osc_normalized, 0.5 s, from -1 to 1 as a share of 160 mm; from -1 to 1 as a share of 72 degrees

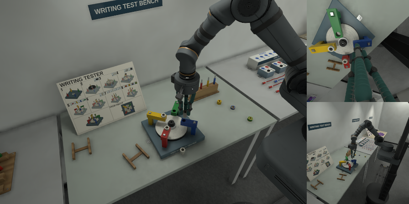R 492 198 173, 0 -1 -100, -14 -99 1, 22. Base. Camera -19 559 786, 70 -28 -66, -43 -90 -7

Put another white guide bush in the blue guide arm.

[-0.012, 0.028, -0.063, 0.000, 0.000, 0.000, 0.78, 0.000, 0.000, 0.000]
